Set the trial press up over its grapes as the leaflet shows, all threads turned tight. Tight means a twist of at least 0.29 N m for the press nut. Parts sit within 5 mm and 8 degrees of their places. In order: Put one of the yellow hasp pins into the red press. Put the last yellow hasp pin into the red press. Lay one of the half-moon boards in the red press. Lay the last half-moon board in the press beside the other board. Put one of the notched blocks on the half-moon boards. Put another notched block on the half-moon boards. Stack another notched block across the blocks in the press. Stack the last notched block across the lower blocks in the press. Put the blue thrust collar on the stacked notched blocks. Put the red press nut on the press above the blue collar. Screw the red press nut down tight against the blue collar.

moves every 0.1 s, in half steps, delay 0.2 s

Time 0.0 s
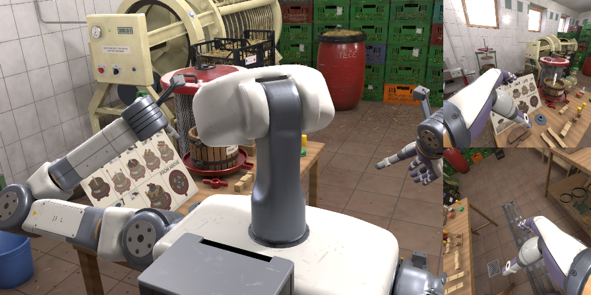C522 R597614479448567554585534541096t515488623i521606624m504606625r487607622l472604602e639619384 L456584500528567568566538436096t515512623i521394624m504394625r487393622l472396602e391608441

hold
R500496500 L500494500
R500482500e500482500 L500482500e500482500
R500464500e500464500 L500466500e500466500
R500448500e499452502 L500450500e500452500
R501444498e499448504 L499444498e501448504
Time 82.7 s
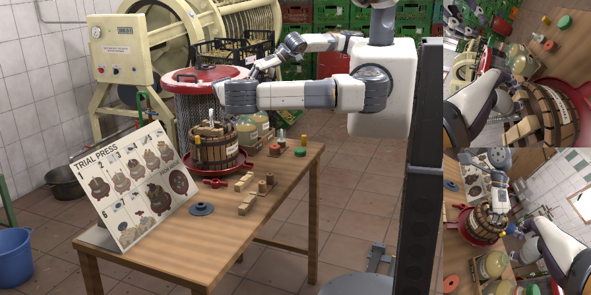C522 R530610672468594512408472472032t515523625i524570625m507570625r490540566l478539559e635581721 L497640648470593523450505413019t514469624i524435625m507435625r490457556l478459551e509581537

Lt500503500i500497500m500497500
Lt500504500i500495500m500495500
hold
Lt500503500i500499500m500499500
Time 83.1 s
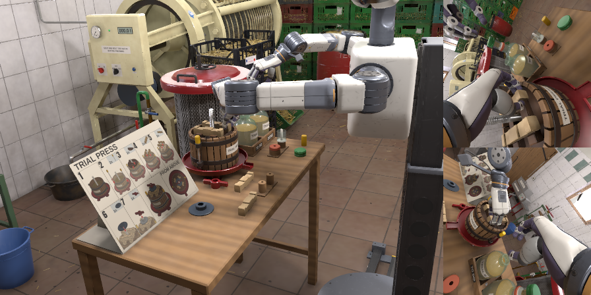C522 R530610672468594512408472472032t515523625i524570625m507570625r490540566l478539559e635581721 L497641648470593523450505413023t514471624i524433625m506433625r490457556l478459551e509582538

Lt500503500
hold
hold
L498476499t500502500e501480498
L499452496t501507500i500497500m500497500r500501502l500501502
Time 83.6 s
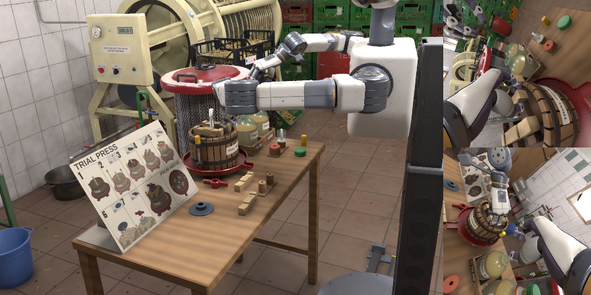C522 R530610672468594512408472472032t515523625i524570625m507570625r490540566l478539559e635581721 L497641648470593522450505413028t514474624i524431625m506431625r490457556l478459551e509582538

L502446484499494498500t501505500i500496500m500496500r500503503l500501504
L509460467497486495500r500502506l500501503
L511478445496476491500r500501504l501501505
L511494426495466488500l501501504e507452433
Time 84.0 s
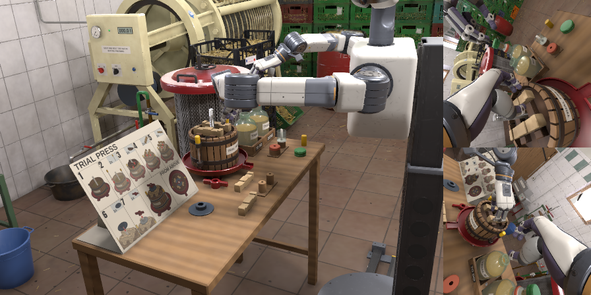C522 R530610672468594511408472472032t515523625i524570625m507570625r490540566l478539559e635581721 L497633645470593521453505412037t515480624i524428625m507428625r490459558l478460554e509577536

L512512408494458484500r500500502l501501504e511450426
L513522402495452482500r500500502l500500502
L512534399498446479500r500500502
L509540403498444479500r500500502l500500501
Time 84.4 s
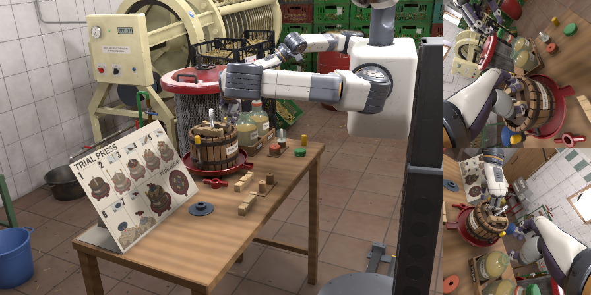C522 R530610672468594511408472472032t515523625i524570625m507570625r490540566l478539559e635581721 L500632629475596511476505403038t515480624i524427625m507427625r490460562l479461559e510567524

L506546404500442477500r500500502
L505546410502442478500r500500502
L502548411505440476500
L500548413507440477500
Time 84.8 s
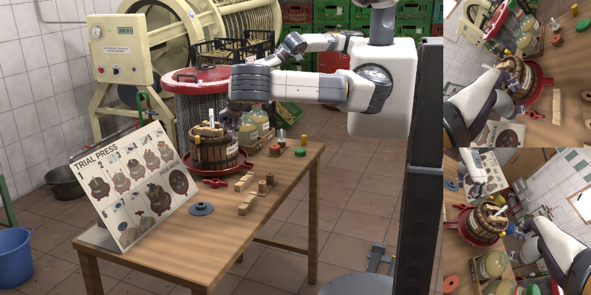C522 R530610672468594511408472472032t515523625i524570625m507570625r490540566l478539559e636581721 L502641609486599503516506401038t515480624i524427625m507427625r490460565l478461560e513565508

L500548411510442480500
L501546409511442482500e542550418
L501548401511442482500e552546413
L504546399513446485500e564542412
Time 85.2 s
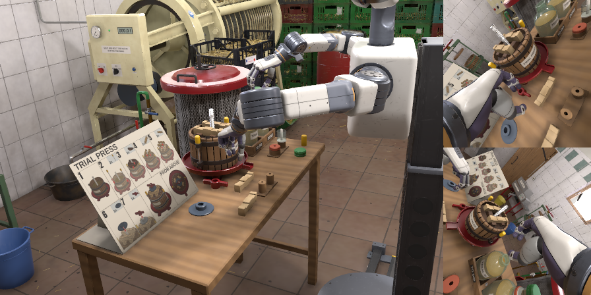C522 R530610672468594511408472472032t515523625i524570625m507570625r490540566l478539559e636581721 L503650591500600507555506416038t515480624i524427625m507427625r490460566l478461560e518576491

L505548393514448487500e573536413
L507546396515452490500
L508548405513460491500
L509548417510470493500
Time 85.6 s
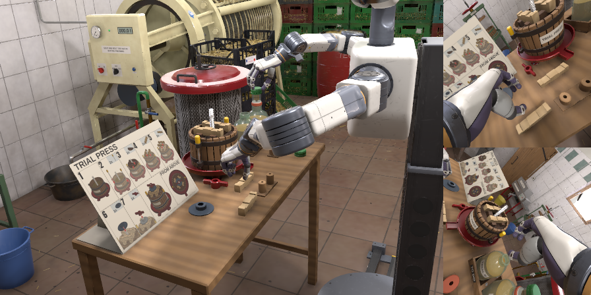C522 R530610672468594511408472472032t515523625i524570625m507570625r490540566l478539559e636581721 L504660571505598517582506443038t515480624i524427625m507427625r490460566l478461560e531585473

L506550443505482495500
L503546468
L501532488
L499516496
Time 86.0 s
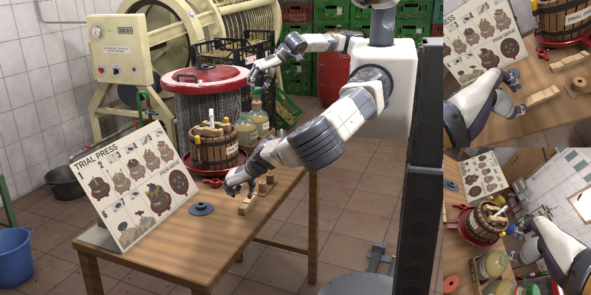C522 R530610672468594512408472472032t515523625i524570625m507570625r490540566l478539559e635581721 L505669556505597525592505460038t515480624i524427625m507427625r490460566l478461560e544589462

L499506502
hold
hold
hold
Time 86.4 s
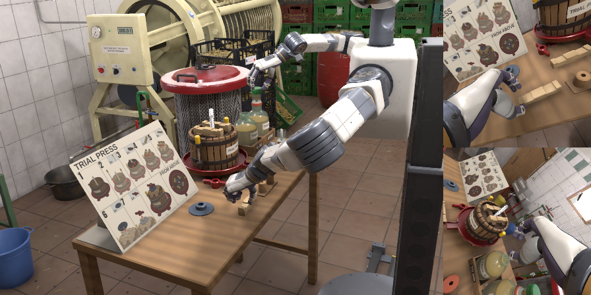C522 R530610672468594512408472472032t515523625i524570625m507570625r490540566l478539559e635581721 L505673556506597524591505460038t515480624i524427625m507427625r490460566l478461560e544590462

L500516500
L502530501499502502500
L502538501
L500532500
L500520500
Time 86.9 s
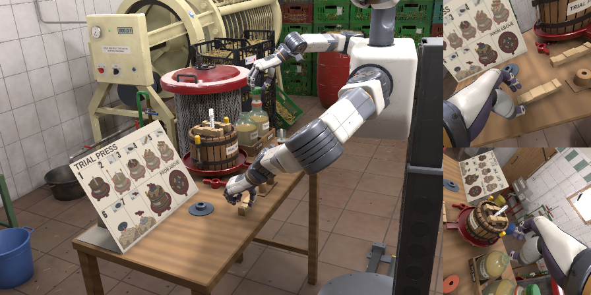C522 R530610672468594512408472472032t515523625i524570625m507570625r490540566l478539559e635581721 L505676556505597524591505459038t515480624i524427625m507427625r490460566l478461560e543591463

hold
hold
Lt500496500i500504500m500504500
hold
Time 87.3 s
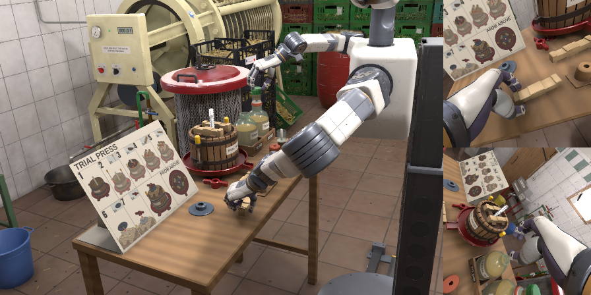C522 R530610672468594512408472472032t515523625i524570625m507570625r490540566l478539559e635581721 L505680556505597524591505459038t515480624i524427625m507427625r490460566l478461560e542593464

Lt500496500i500504500
Lt500497500i500504500m500504500
Lt500497500i500504500
Lt500497500i500504500m500504500
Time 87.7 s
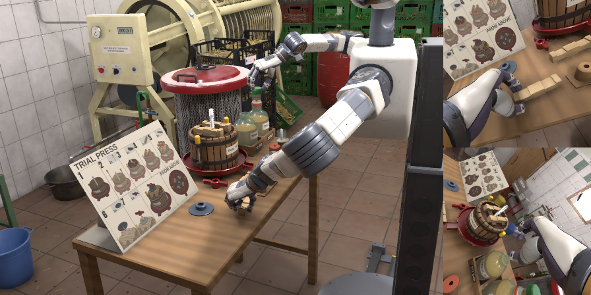C522 R530610672468594512408472472032t515523625i524570625m507570625r490540566l478539559e635581721 L505680556505597524591505459030t515476624i524431625m506431625r490460566l478461560e542593464

Lt500497500i500504500m500504500
Lt500497500i500504500m500504500
Lt500496500i500504500m500504500
Lt500501500i499500500m500499500
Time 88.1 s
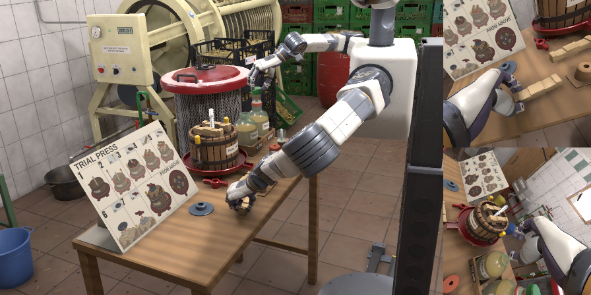C522 R530610672468594512408472472032t515523625i524570625m507570625r490540566l478539559e635581721 L505680556505597524591505459022t515473624i524436625m506436625r490460566l478461560e542593464

Lt500494498i499502499m500502499l501500499
Lt501487497i499505498m499505498r500500497l501500497
Lt501483495i499508497m499507497
Li499508498r500500497
Li499509498m500508497r500500497l501500497
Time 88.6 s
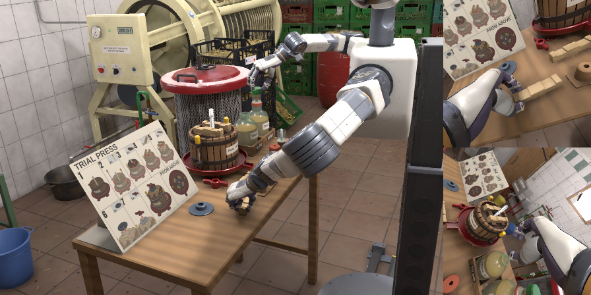C522 R530610672468594512408472472032t515523625i524570625m507570625r490540566l478539559e635581721 L505680556505597524591505459020t515472624i523437625m506437625r490460564l479461558e542593464

hold
Lr500500497
Lr500500497l500500498
L500486500
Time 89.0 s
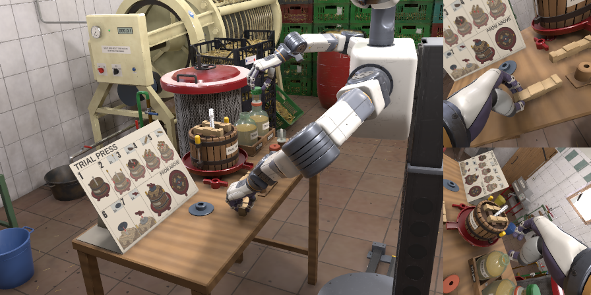C522 R530610672468594512408472472032t515523625i524570625m507570625r490540566l478539559e635581721 L505680556505597524591505459019t515471624i524437625m506437625r490460561l479461555e542593464

L500460500
L495432509t502484496r499499498l500499498e507468491
L486416527e496470499
L476414549e475474516
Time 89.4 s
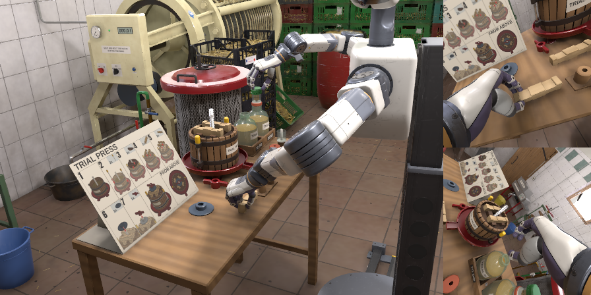C522 R530610672468594512408472472032t515523625i524570625m507570625r490540566l478539559e635581721 L505675556505597524591505459019t515472624i524438625m506437625r491460558l479461553e543592463

L467420565
L457424577501502498500r500498499l500499499
L452428580
L452426580502502501500
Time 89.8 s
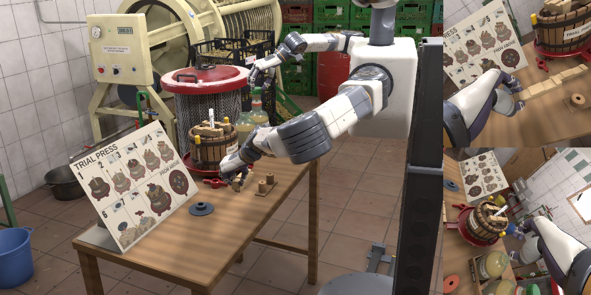C522 R530610672468594512408472472032t515523625i524570625m507570625r490540566l478539559e635581721 L500658566505597524591505459019t515472624i524438625m506437625r490459557l479460552e539586466

L451426576502502501500
L451424576e451460563
Re499502498 L450424573500502500500
L452422574502504501500
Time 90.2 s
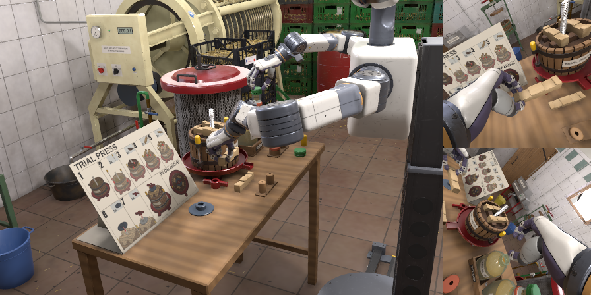C522 R530610672468594512408472472032t515523625i524570625m507570625r490540566l478539559e635581721 L490643582506597525590505458019t515472624i524438625m506437625r490457556l478459551e527581478

L453426572e466464567
L452422574e470454570
L451424576500502500500
L452430580
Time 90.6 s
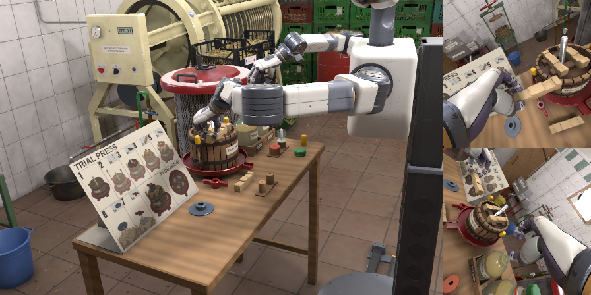C522 R530610672468594512408472472032t515523625i524570625m507570625r490540566l478539559e635581721 L480628597507597525590505456019t515472624i524438625m506437625r490457556l478459551e519574491

L453436584502502501500
L455450591502502501500
L459466601502502501500
L469494603502502501500e484500606
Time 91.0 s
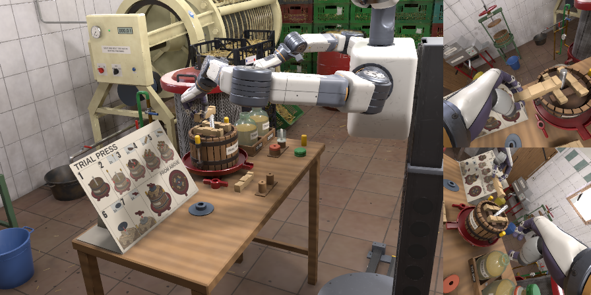C522 R530610672468594512408472472032t515523625i524570625m507570625r490540566l478539559e635581721 L471614614508596525589505455019t515472624i524438625m506437625r490457556l478459551e513567507

L477522602502502501500e489510603
L490552585502502501500e492526585
L505576564e495538561
L515584535e496536534
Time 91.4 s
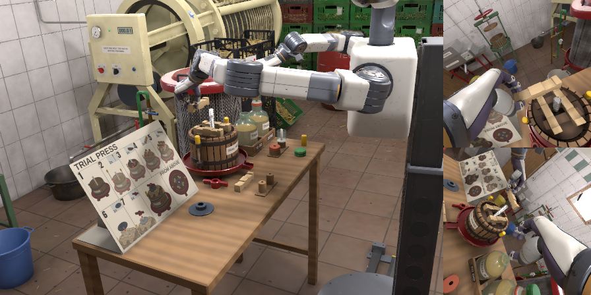C522 R530610673468594512408472472032t515523625i524570625m507570625r490540566l478539559e635581721 L465614634509596526588505453019t515472624i524438625m506437625r490457556l478459551e510566529

L520574510
L518550497
L512528493
L505510497
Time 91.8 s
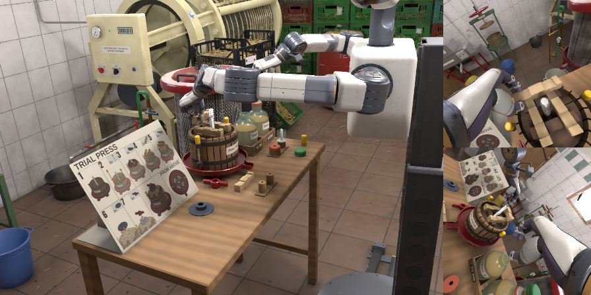C522 R530610672468594512408472472032t515523625i524570625m507570625r490540566l478539559e635582721 L468629641508596526588505453019t515472624i524438625m506437625r490457556l478459551e509573537

Lm500506498l500499500
L500500500
hold
hold
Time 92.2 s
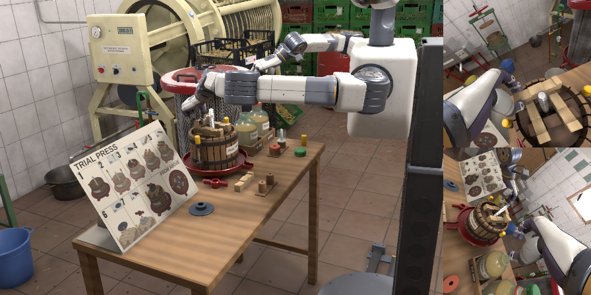C522 R530610672468594512408472472032t515523625i524570625m507570625r490540566l478539559e635582721 L469631640508596526588505453019t515472624i524438625m506437625r490457556l478459551e509575536

L502502501502502494500
L502504501503504490500
L500508500
L500510500
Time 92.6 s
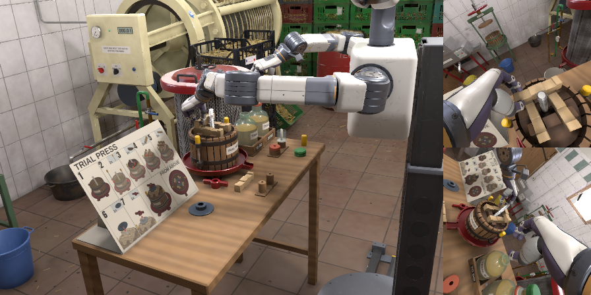C522 R530610672468594512408472472032t515523625i524570625m507570625r490540566l478539559e635582721 L469632640511596527588504452019t515471624i524437625m507437625r490457556l478458551e509575536

L502510501
L502508501498500501500
L500508500
L499508502498500501500t502488497i499506498m499505498
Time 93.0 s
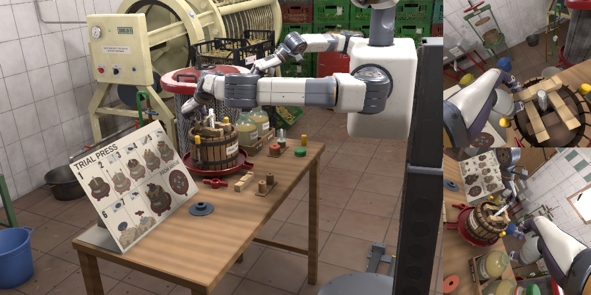C522 R530610672468594512408472472032t515523625i524570625m507570625r490540566l478539559e635582721 L469634640513595527587502451019t515471624i524437625m507437625r490457556l478458551e509576536

Lt500496499i500502499m500502499
Lt500501500i500499500m500499500
Lt500503500i500497500m500497500
Lt500505500i500495500m500495500
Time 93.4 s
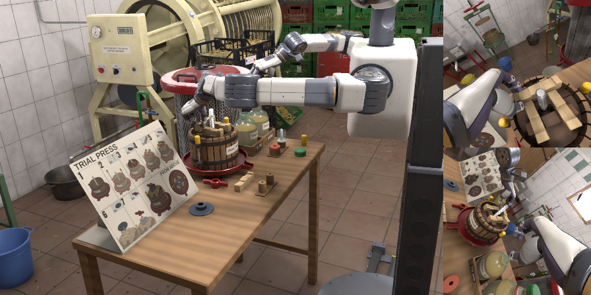C522 R530610672468594512408472472032t515523625i524570625m507570625r490540566l478539559e635582721 L469635640512596526587502451020t515472624i524437625m507437625r490457556l478458551e509577537

Lt500505500i500493500m500493500r500500503l501502503
Lt500503500m500495500r500501504l501503505
Li500497500r500502507l501502506
Lt500499500r500501504
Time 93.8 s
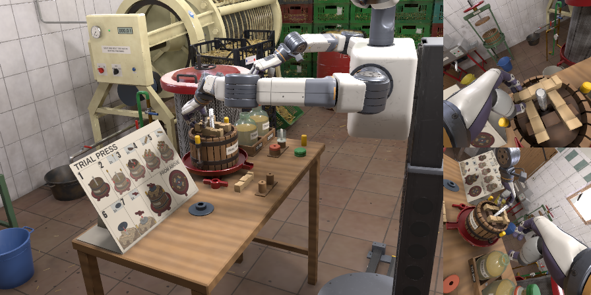C522 R530610672468594512408472472032t515523625i524570625m507570625r490540566l478539559e635582721 L469635640512596526587502451032t515477624i524431625m507431625r490458558l478459552e509577537

Lr500499503l500500504
Lr500500502l500500502
Lr500500502l500500502
hold
Lr500501501
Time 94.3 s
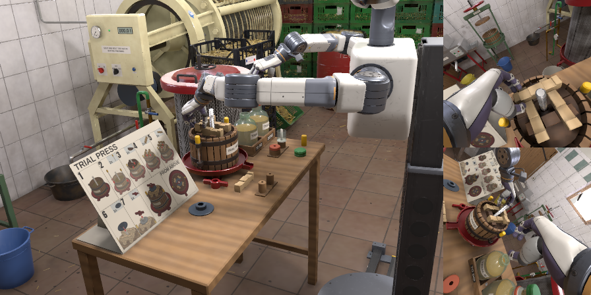C522 R530610672468594512408472472032t515523625i524570625m507570625r490540566l478539559e635582721 L469635640512596526587502451033t515477624i524429625m507429625r490459564l478461559e509577537

L501488498r500501501
L501464498
L505450489499500502500t500503500i500498500m500497500
L515454471e502468463
L528474446e502470440
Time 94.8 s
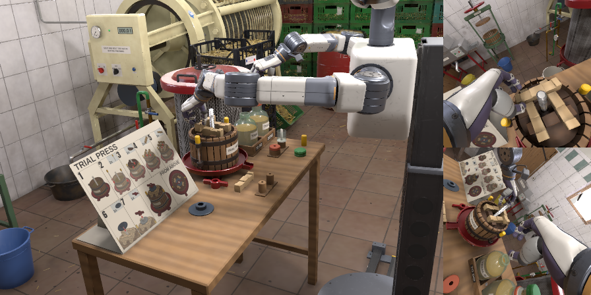C522 R530610672468594512408472472032t515523625i524570625m507570625r490540566l478539559e635582721 L469632640512596526587502451033t515477624i524429625m507429625r490460565l478461559e509576536

L539494422
L549518410498500501500
L550536410
L553552417
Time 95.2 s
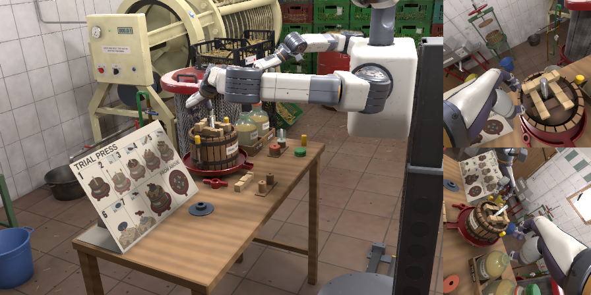C522 R530610672468594511408472472032t515523625i524570625m507570625r490540566l478539559e635581721 L475626628511596525587503451038t515480624i524427625m507426625r490460566l478461559e509570525

L550566427500498500500
L552576436498498501500e513536439
L551582444e512538451
Re500500500 L554586451498500501500e511542460
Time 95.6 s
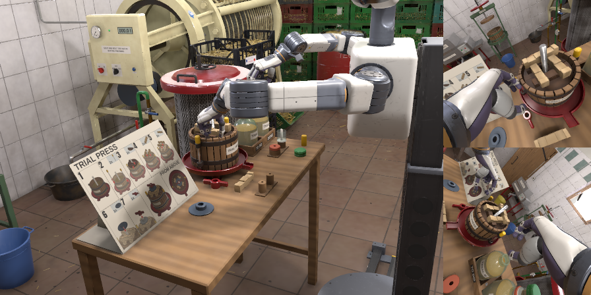C522 R530610672468594511408472472032t515523625i524570625m507570625r490540566l478539559e635581721 L486637612509596525588504452038t515480624i524427625m507426625r490460566l478461559e512575508

L554588455499500502500e514550466
L552590457e515556469
L546586461499500502500e514550473
L538584467
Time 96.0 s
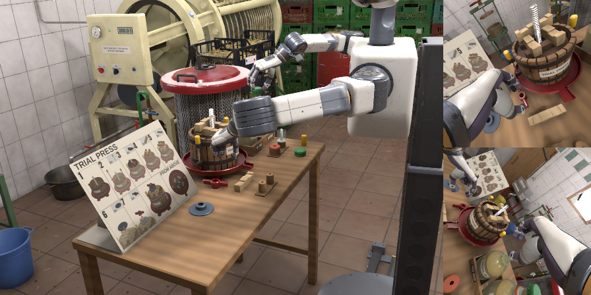C522 R530610672468594511408472472032t515523625i524570625m507570625r490540566l478539559e636581721 L497655602508597524588505452038t515480624i524427625m507426625r490460566l478461559e514584499

L522570481
L509550492
L502528499
L500510500
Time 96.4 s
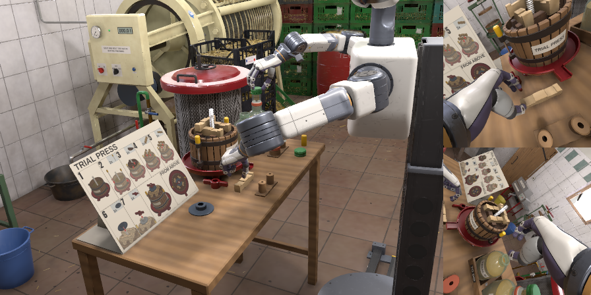C522 R530610672468594512408472472032t515523625i524570625m507570625r490540566l478539559e635581721 L503669596507597524588505453038t515480624i524427625m507426625r490460566l478461559e517594495

hold
L500502500
hold
hold
hold
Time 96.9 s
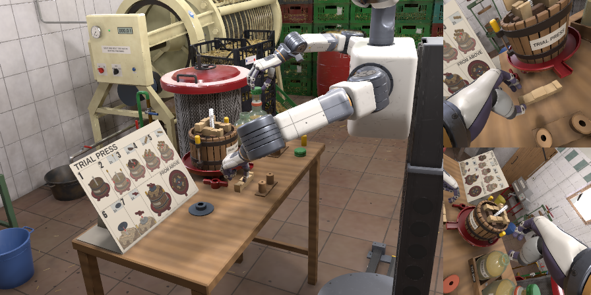C522 R530610672468594512408472472032t515523625i524570625m507570625r490540566l478539559e635581721 L503673596507597524588505452038t515480624i524427625m507426625r490460566l478461559e517596495

L502516501
L501530502
L501538502
L500532500
L502520501
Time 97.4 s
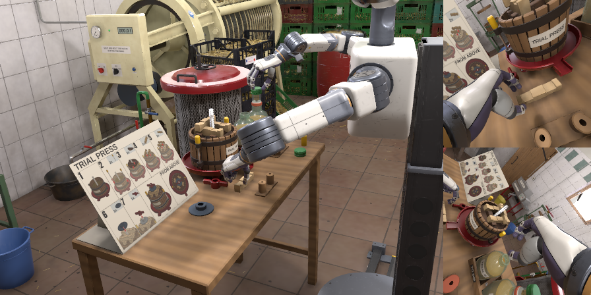C522 R530610672468594512408472472032t515523625i524570625m507570625r490540566l478539559e635581721 L504676596507597524588505452038t515480624i524427625m507426625r490460566l478461559e517598496

L500508500
Lm500500501
Lt500495500i500505500m500504501
hold
